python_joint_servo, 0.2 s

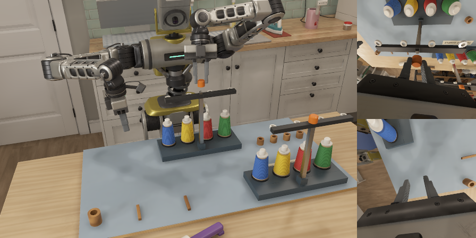R joints 104 64 -92 112 104 -93 139, 399 -258 1076, 0 10 -99, 100 0 0, 36. L joints 132 25 -96 112 -74 80 -108, 387 21 1202, 41 -10 -91, 26 97 1, 25. Torso joints 450. Base. Camera 1401 -266 1652, -85 17 -50, 22 98 -4
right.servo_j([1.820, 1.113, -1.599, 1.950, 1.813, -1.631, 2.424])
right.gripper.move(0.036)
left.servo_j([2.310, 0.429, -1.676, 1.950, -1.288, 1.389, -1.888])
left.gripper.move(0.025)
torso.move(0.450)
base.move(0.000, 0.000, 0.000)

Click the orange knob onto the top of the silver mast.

left.servo_j([2.287, 0.428, -1.693, 1.978, -1.322, 1.364, -1.860])
left.gripper.move(0.015)
